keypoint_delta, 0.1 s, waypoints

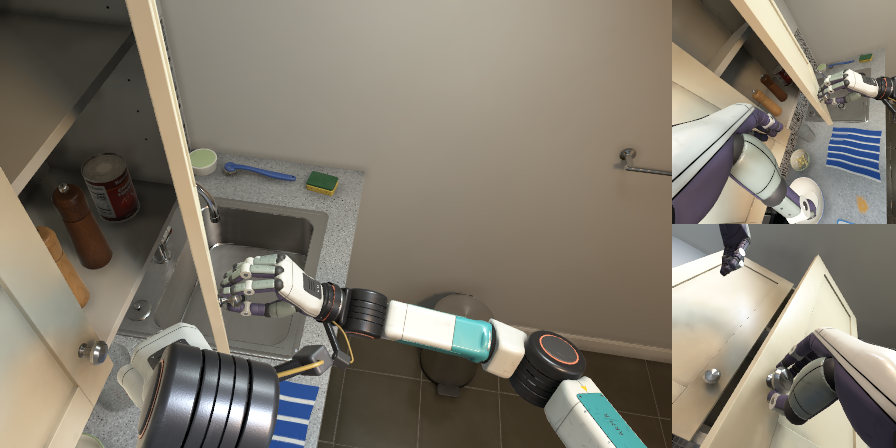R -132 692 463, -99 13 -9, -13 -99 5, 25, tips 15 27 122, 21 69 123, 4 66 123, -12 63 120, -27 64 108. L -118 529 235, 0 100 0, 59 0 -81, 93, tips 15 10 122, 21 -103 119, 4 -105 123, -13 -106 119, -28 -101 98. Camera 2221, 2 75 66, 100 -3 0

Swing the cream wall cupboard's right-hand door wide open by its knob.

R528501506497482511502510509t500502500i500500499m501500500r500500500l500500500 L500500500500500500500500500
